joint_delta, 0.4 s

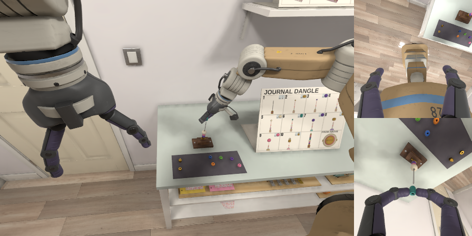R joints 104 53 -109 99 -61 -4 27, 484 -339 164, 35 12 -93, -33 94 0, 9, tips 0 -14 129, 0 12 130. L joints 142 -4 -96 92 -77 51 -81, 284 23 384, 0 0 -100, 0 -100 0, 126, tips 0 75 146, 0 -74 147. Torso joints 552. Base. Camera 95 -36 608, 68 -29 -67, -40 -92 0

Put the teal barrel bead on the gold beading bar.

R491508500509510493500491t500502499i500495498
